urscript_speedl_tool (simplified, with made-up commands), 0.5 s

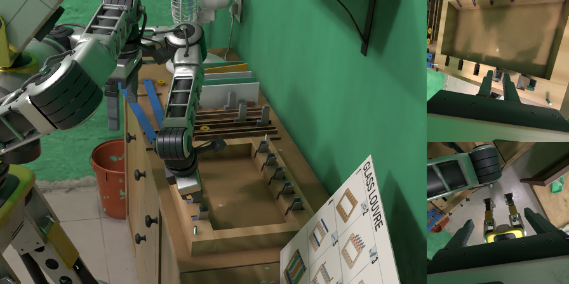R -147 615 1183, 0 100 0, -18 0 -98, 110. L 3 855 1266, 24 85 48, 21 43 -88, 23. Base. Camera 941, 2 50 87, 100 -5 0

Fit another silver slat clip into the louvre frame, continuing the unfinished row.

right: speedl(in_tool([0.000, 0.000, 0.000, 0.00, 0.00, 0.00]), a=5)
right: rq_move(0)
left: speedl(in_tool([0.098, -0.129, 0.024, -0.17, 0.02, 0.00]), a=5)
left: rq_move(184)
set_base([0.000, 0.000, 0.000])
